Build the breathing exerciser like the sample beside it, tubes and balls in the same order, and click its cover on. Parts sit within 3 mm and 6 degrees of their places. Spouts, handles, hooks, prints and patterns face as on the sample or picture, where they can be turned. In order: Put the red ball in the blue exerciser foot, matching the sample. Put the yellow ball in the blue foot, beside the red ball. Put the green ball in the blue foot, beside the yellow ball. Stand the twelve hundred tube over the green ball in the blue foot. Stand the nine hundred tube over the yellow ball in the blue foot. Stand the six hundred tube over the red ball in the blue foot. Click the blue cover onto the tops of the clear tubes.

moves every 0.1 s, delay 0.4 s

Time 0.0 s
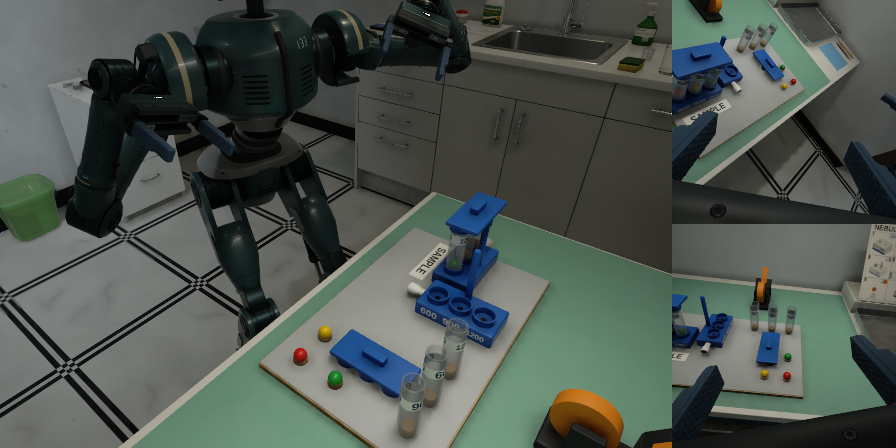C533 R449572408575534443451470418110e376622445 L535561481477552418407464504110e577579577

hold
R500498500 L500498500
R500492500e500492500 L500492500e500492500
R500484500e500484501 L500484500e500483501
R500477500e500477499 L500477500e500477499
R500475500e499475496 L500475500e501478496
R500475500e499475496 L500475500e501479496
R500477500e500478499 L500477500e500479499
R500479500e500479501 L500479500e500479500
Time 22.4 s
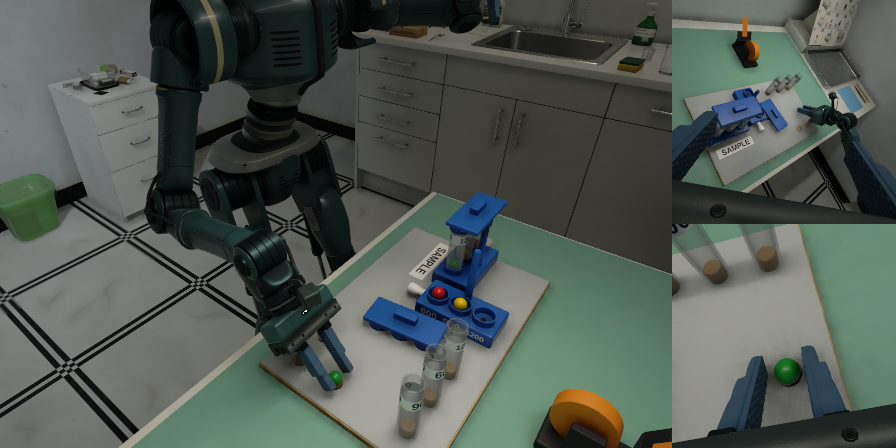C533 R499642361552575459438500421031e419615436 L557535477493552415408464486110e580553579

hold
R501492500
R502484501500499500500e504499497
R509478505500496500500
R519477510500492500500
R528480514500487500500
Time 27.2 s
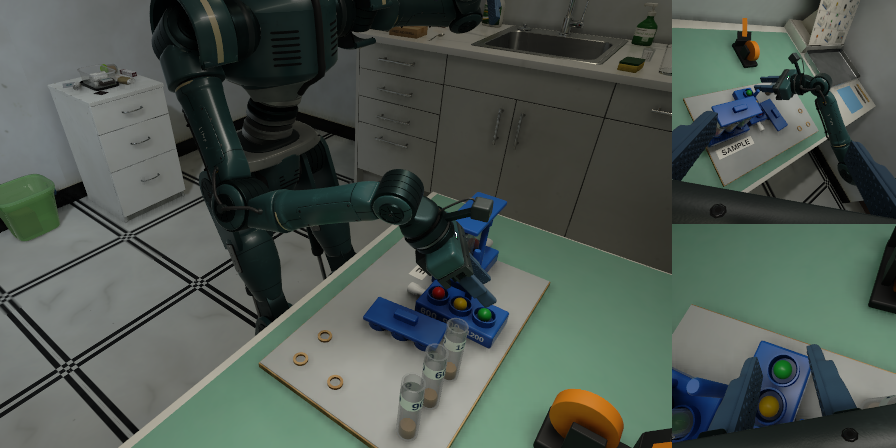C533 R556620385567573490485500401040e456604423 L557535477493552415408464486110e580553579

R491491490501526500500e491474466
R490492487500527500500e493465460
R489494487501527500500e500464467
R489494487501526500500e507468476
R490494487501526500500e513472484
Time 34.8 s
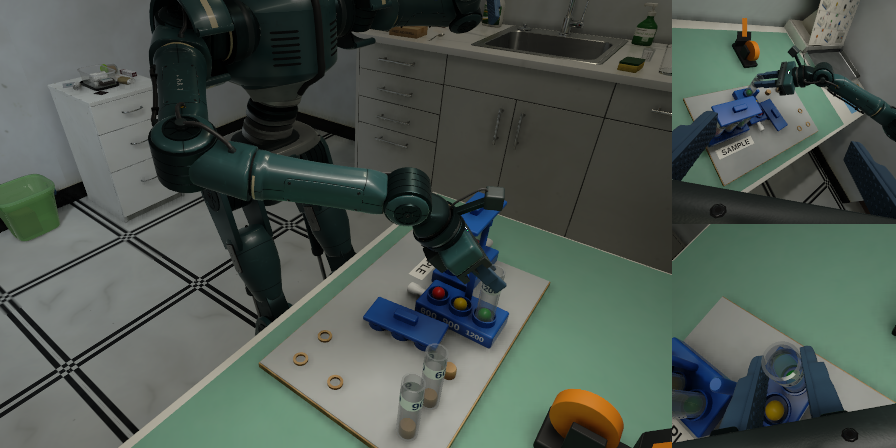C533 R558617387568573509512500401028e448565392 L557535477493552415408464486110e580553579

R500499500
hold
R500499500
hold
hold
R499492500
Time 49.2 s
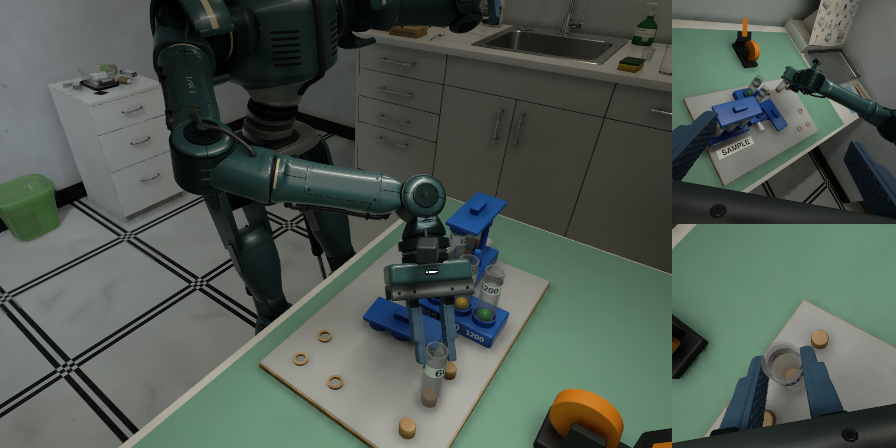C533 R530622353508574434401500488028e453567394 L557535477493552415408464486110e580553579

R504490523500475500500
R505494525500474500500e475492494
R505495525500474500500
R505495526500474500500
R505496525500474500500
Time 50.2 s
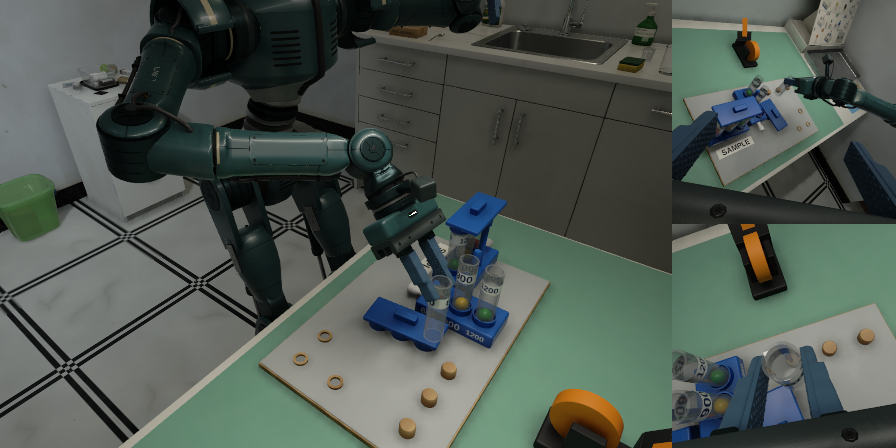C533 R534609372547574453430499429028e434559389 L557535477493552415408464486110e580553579

R506497525500474500500e497491499
R507500525500474500500e501494499
R508503526500475500500e505497499
R509506526500478500500e509501500
R509505521500486500500e510502500
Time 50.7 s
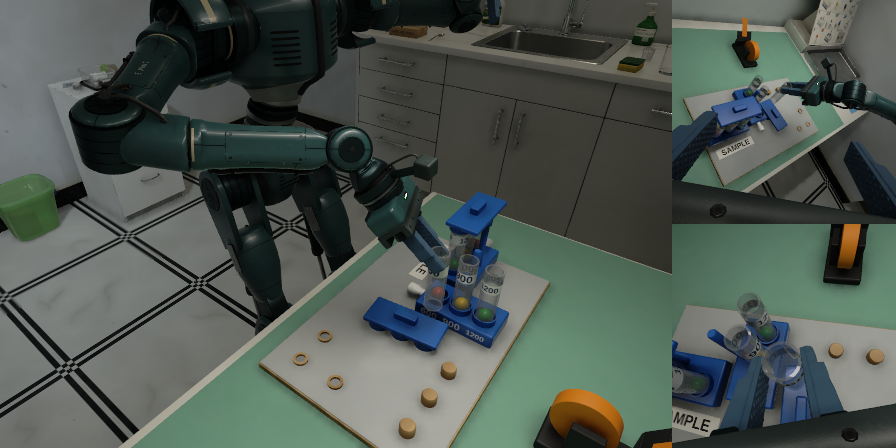C533 R536607387565574483476500403028e427556388 L557535477493552415408464486110e580553579

R507506515500493500500e509502500
R504504508500497500500
hold
hold
hold
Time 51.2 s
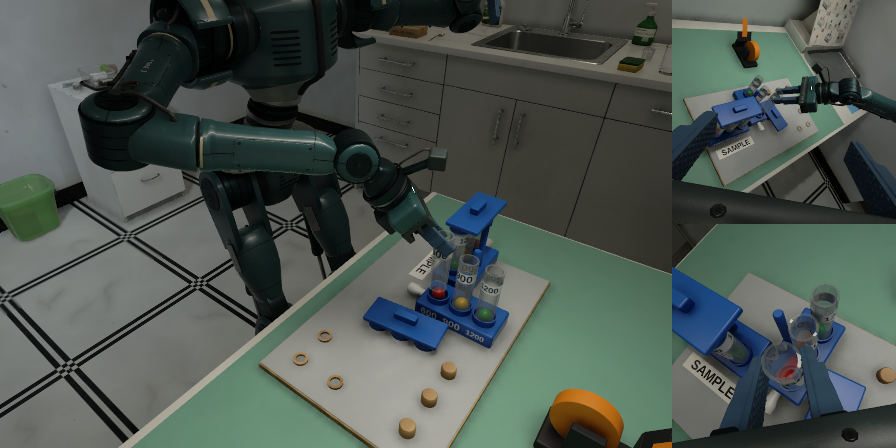C533 R541609399567574508511500401028e430555388 L557535477493552415408464486110e580553579

R500504499
R500507499
R501509499
R501510499500501500500
R500510500
R499509500
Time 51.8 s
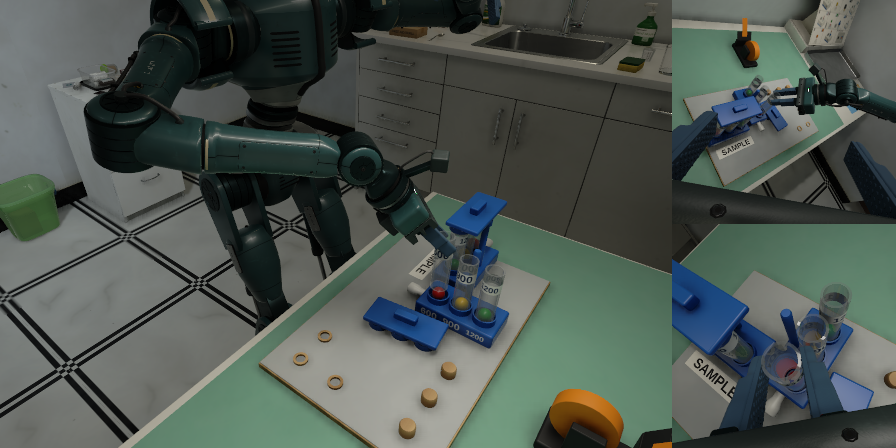C533 R541610400566574509513500401028e431555388 L557535477493552415408464486110e580553579

R500509500
R500510500
R500512500
R500513499
R500511500
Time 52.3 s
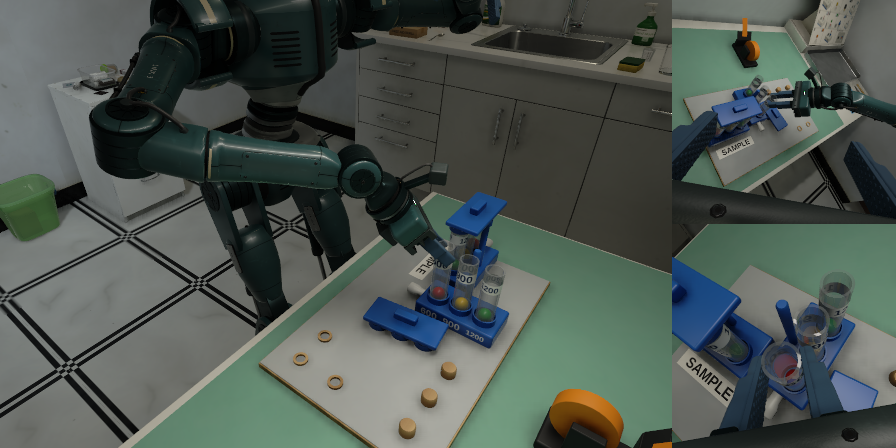C533 R541615400567574508512500401028e432557388 L557535477493552415408464486110e580553579

R499509500
hold
hold
R499505500
R499502500500500502512
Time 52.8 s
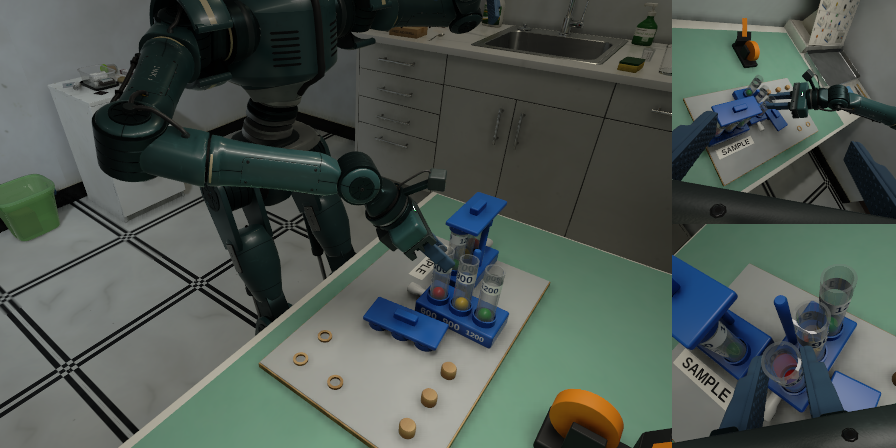C533 R542617400568573508512500401028e432559389 L557535477493552415408464486110e580553579

R499501500
hold
hold
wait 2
R498493499
R497485499500501500500
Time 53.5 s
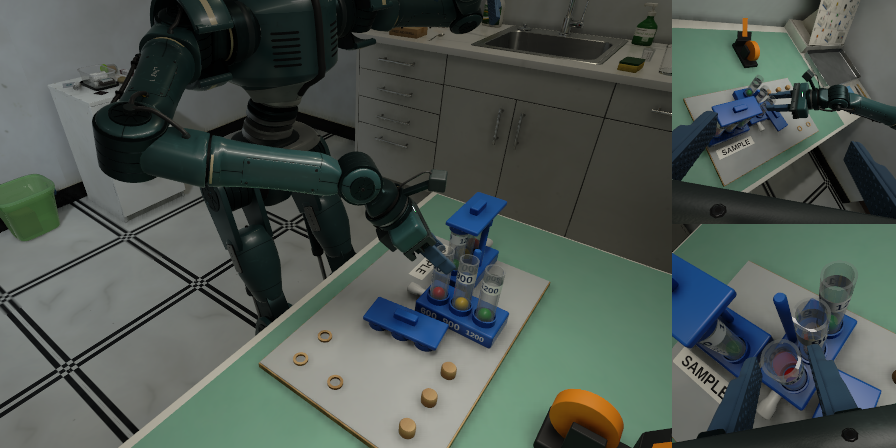C533 R541617400567574509512500401040e432559389 L557535477493552415408464486110e580553579

R494477499501504501500
R491474498504509502500
R488480496507518504500
R486491494509526506500
R486498493511530507500e498493499
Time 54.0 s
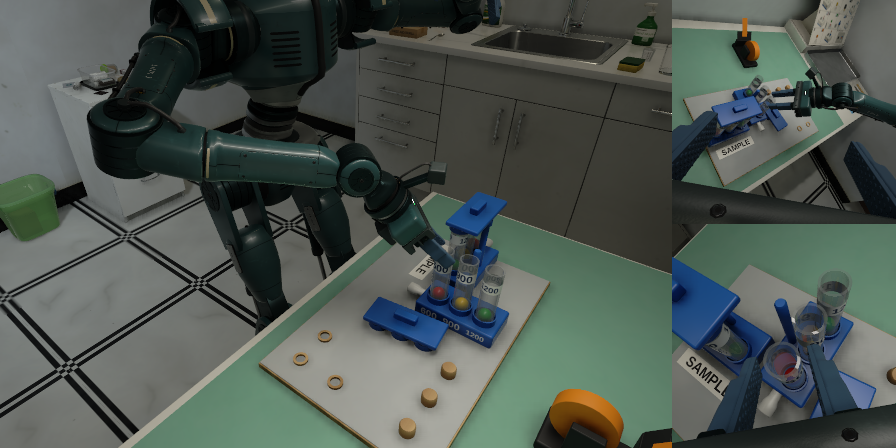C533 R541613400566574508511500401040e431557388 L557535477493552415408464486110e580553579

R485503492511530507514
R485506492511530507500
R486506493511530507500
R487507493511531507500
R488508493511531507500
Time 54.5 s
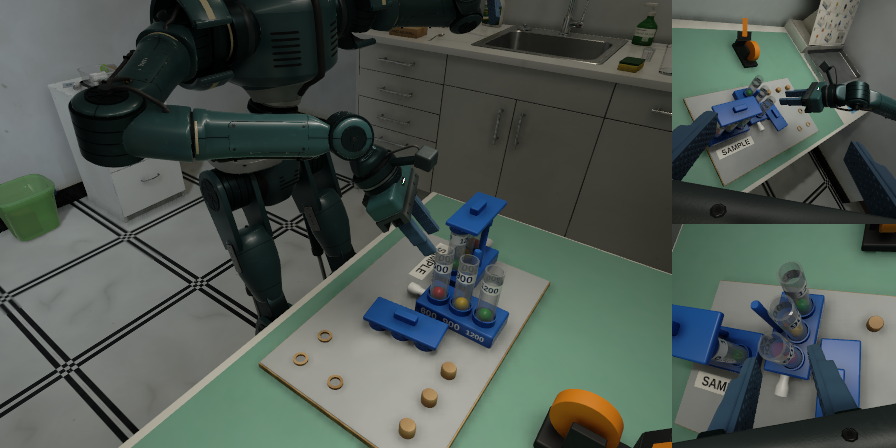C533 R534606397559580493471514405040e428553388 L557535477493552415408464486110e580553579

R489510492511530507500
R491512493511530507500
R493514494511530507500e515502501
R496515494511530506500
R498515495511530506500
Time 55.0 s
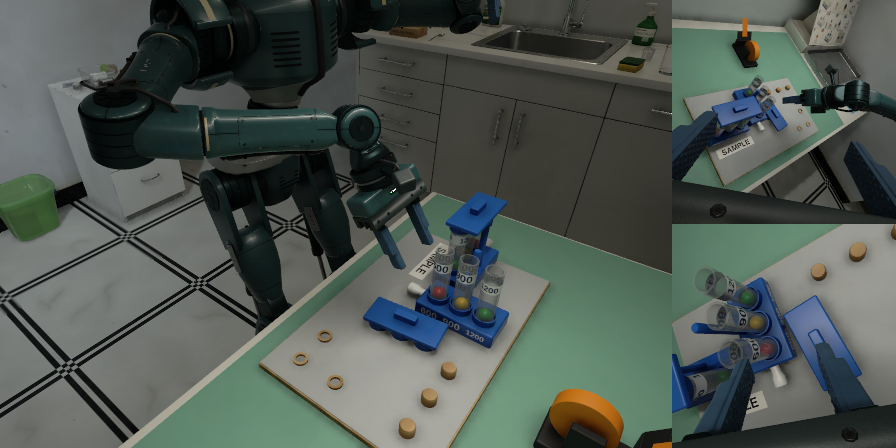C533 R527610393541589482424523440054e430554388 L557535477493552415408464486110e580553579

R499517497511530507500
R500517498511530507500
R501517498511530507500
R501518498511530507500
R502519498510528506500
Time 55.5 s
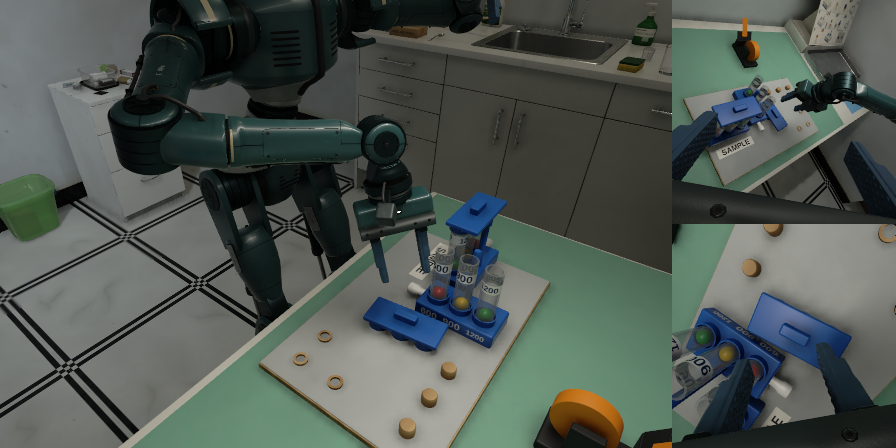C533 R524617390521596483403519488054e438556389 L557535477493552415408464486110e580553579

R502518499507520504500
R502515499504511502500
R501508500502504501500
hold
R500500500
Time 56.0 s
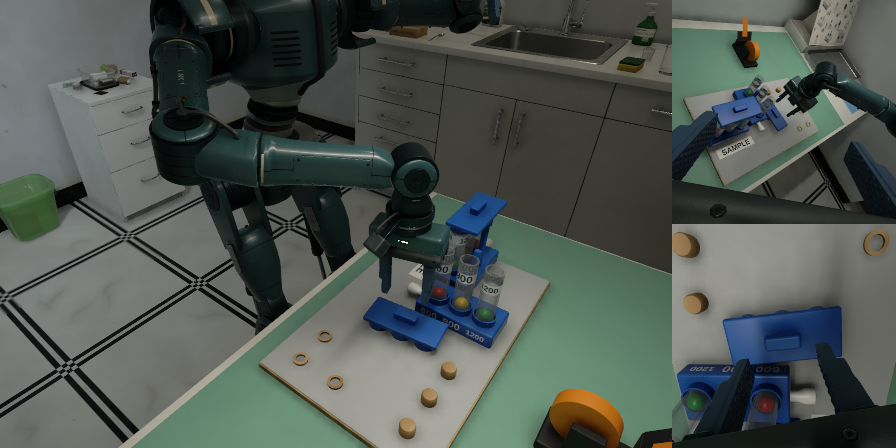C533 R525627389502600498412503547054e449562392 L557535477493552415408464486110e580553579

hold
R500501500
R500507499
R501514499
R501519499
R500519500
R500516500
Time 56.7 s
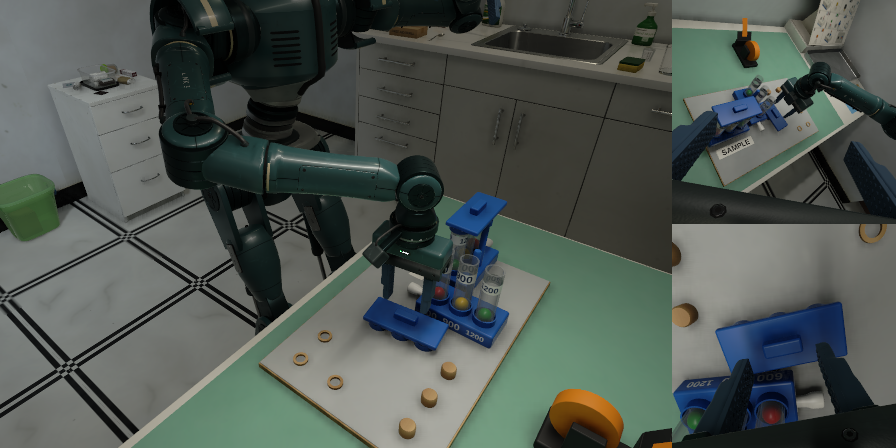C533 R525630389500600500415500552054e451564393 L557535477493552415408464486110e580553579

R500511500
R500505500
R500502500
hold
R500500500500500500478
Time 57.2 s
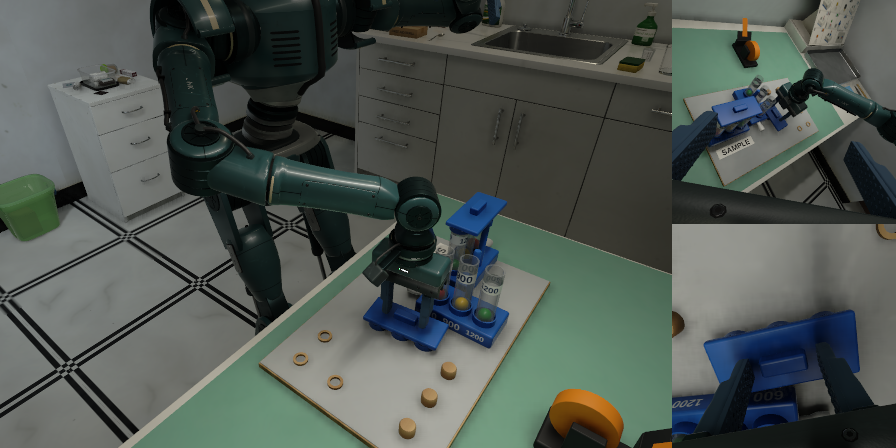C533 R525639389500600500415500552054e452568394 L557535477493552415408464486110e580553579

hold
hold
hold
hold
hold
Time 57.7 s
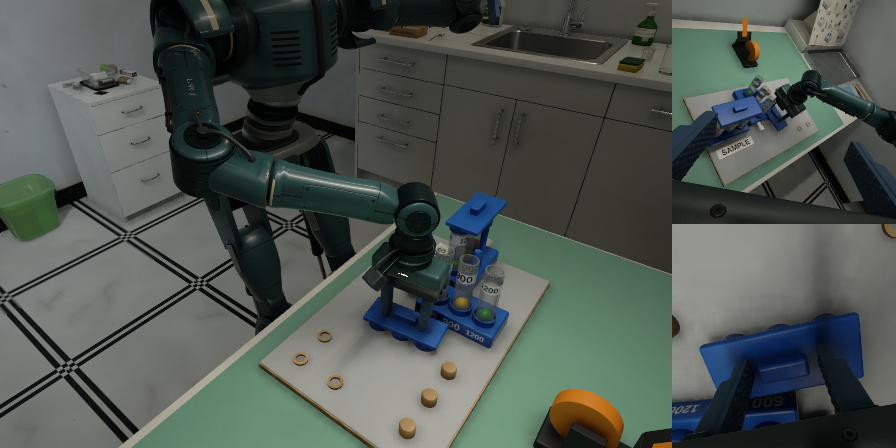C533 R525640389500600500415500552051e452568395 L557535477493552415408464486110e580553579

R500500500500500500492
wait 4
R500494500
R500486500
R501475499500501500500
R501466498
R501459496500502500500e499480494
R503454494500503500500e501475494
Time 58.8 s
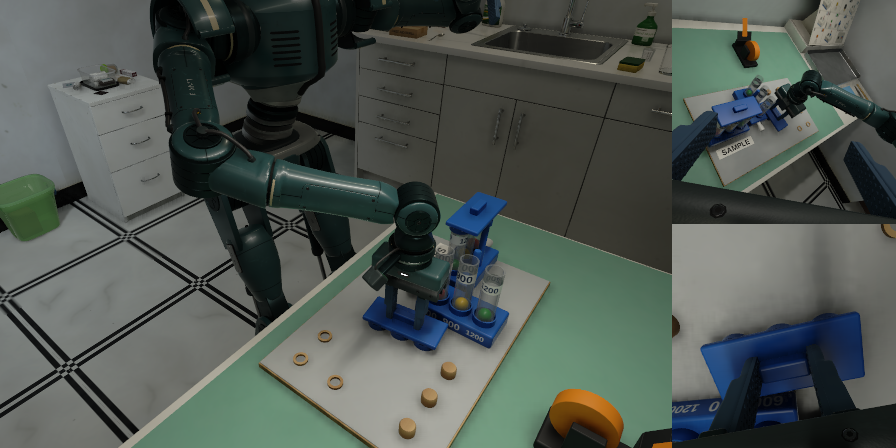C533 R525639389500600500415500552039e452568394 L557535477493552415408464486110e580553579

R506452493500503500500e505478497
R510454493500503500500e510479499
R519458497500503500500e519479503
R527463504500503500500e529484508
R533475511500503500500e535489513
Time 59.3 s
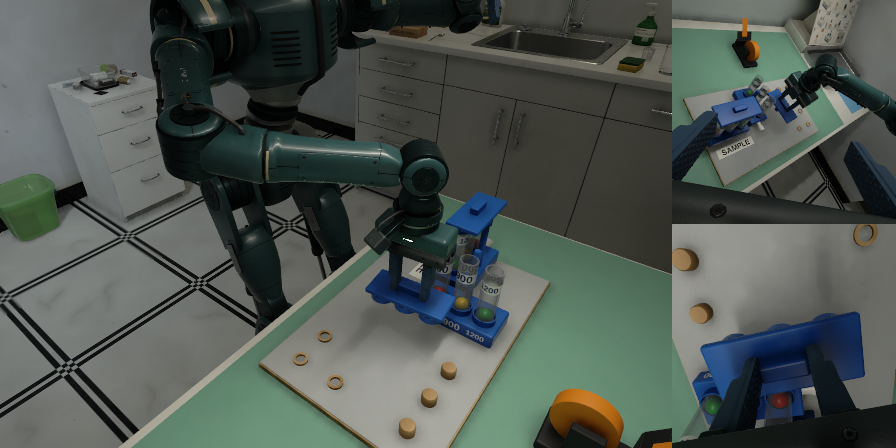C533 R526621387500600500416500555039e451559392 L557535477493552415408464486110e580553579

R534489515499503500500e534492515
R532502518
R527509518500501500500
R519510514
R512509509
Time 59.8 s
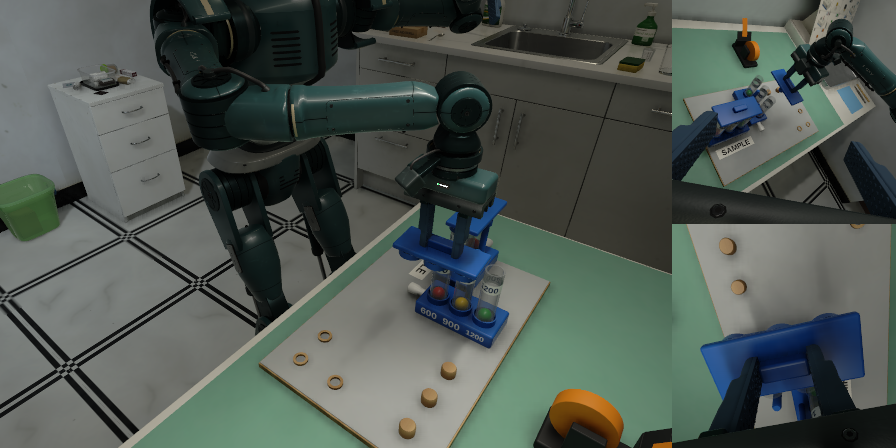C533 R535601386500600500419500559039e462550394 L557535477493552415408464486110e580553579

R505505504
hold
hold
R500500500
hold
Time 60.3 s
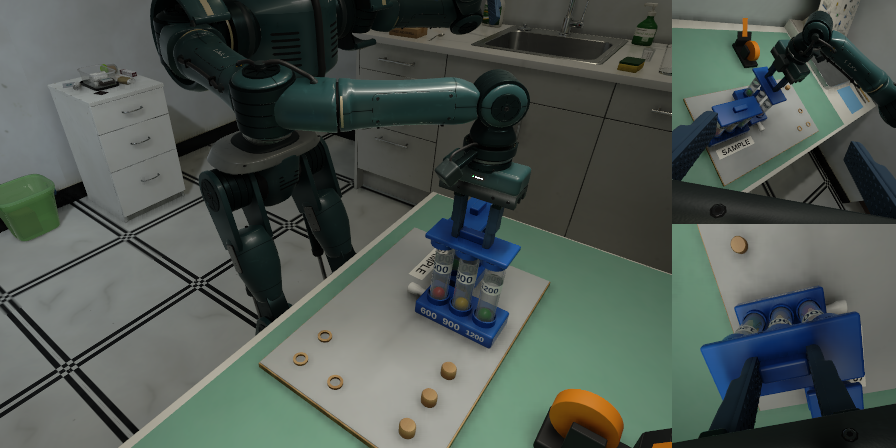C533 R549604395500600500421500561039e475550401 L557535477493552415408464486110e580553579

R501503500
R502506499500501500500
R502508499
R501508499
R500509500
R500508500
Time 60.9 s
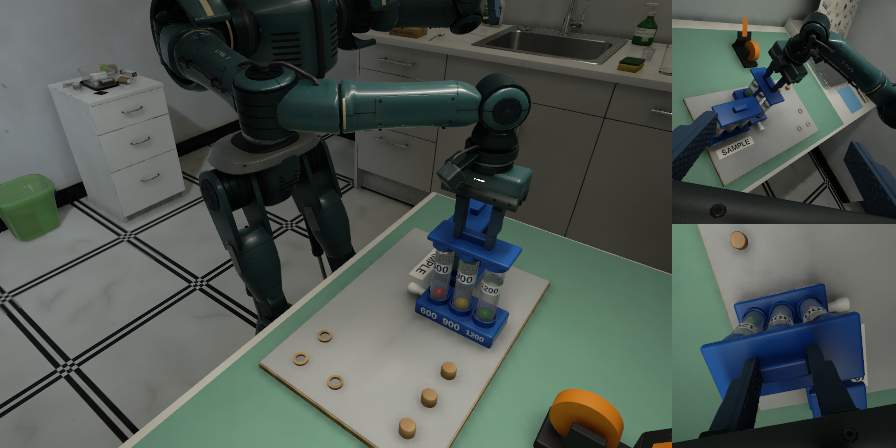C533 R550605395500600500421500561039e475551402 L557535477493552415408464486110e580553579

R500508500
R500508500
R500510500
R500513500
R500516500
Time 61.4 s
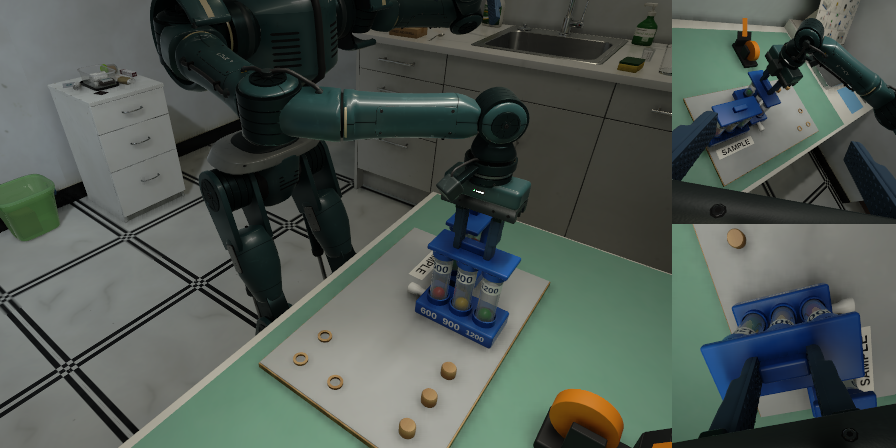C533 R550609395500600500421500561039e476553402 L557535477493552415408464486110e580553579

R500519500501500500500
R500520500
R500521500
R500517500
R500513500
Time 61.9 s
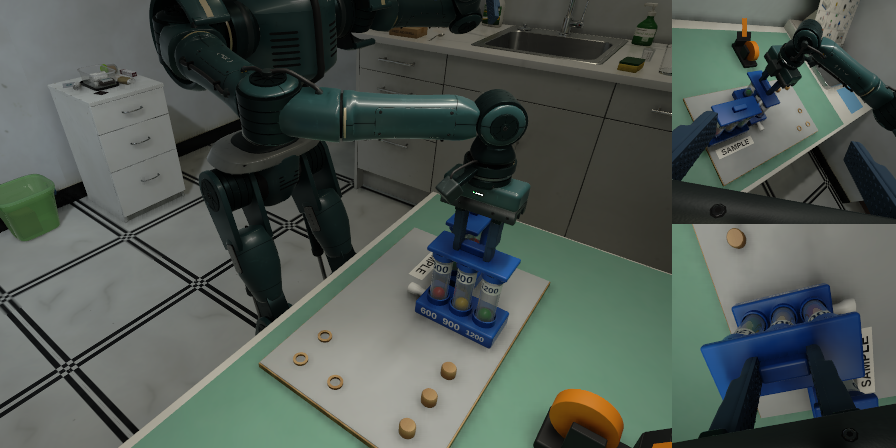C533 R550610395500600499421501561039e476553403 L557535477493552415408464486110e580553579

R500508500
R500503500
R500500500
R500497500
R500496500
hold
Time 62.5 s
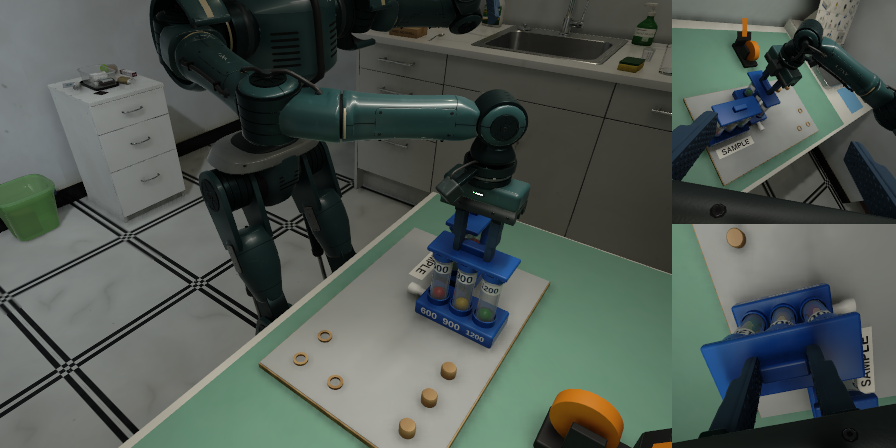C533 R550610395500600500421500561039e476553403 L557535477493552415408464486110e580554579

hold
hold
R500501500
R500503500500500500526
R500503500
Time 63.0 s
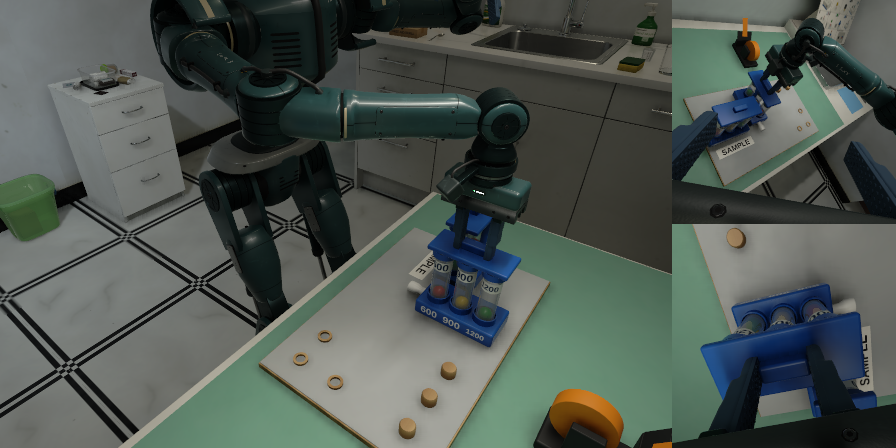C533 R550609395500600500421500561039e476553402 L557535477493552415408464486110e580553579

hold
hold
hold
hold
R500499500
R500494500
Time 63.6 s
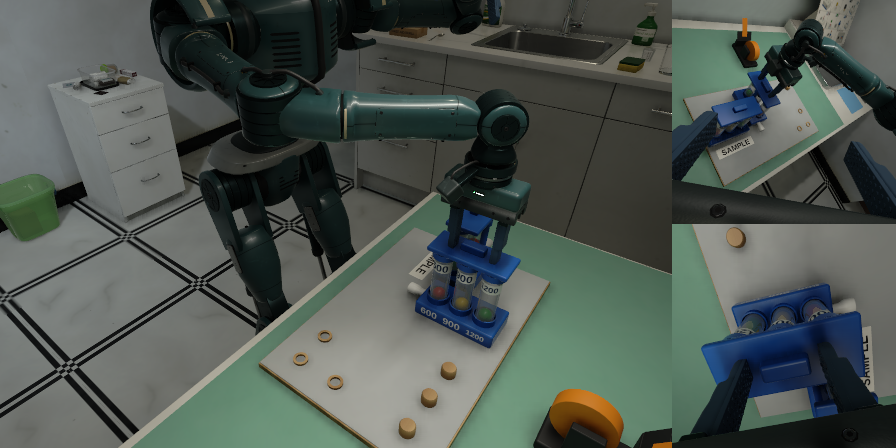C533 R550610395500600500421500561062e476553403 L557535477493552415408464486110e580553579

R500486501
R498475501
R495467503
R487468507
R480473512
R474481515
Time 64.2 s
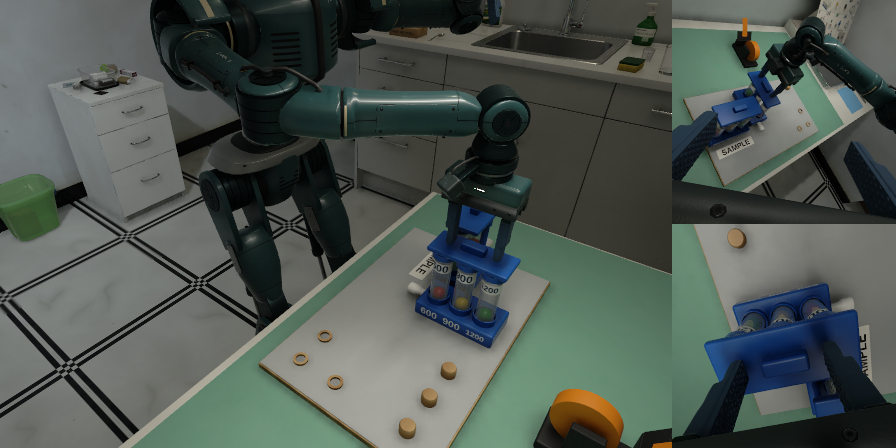C533 R550607395500600500421500561065e476552402 L557535477493552415408464486110e580553579

R472487517
R477493514
R484495509
R493498504
hold
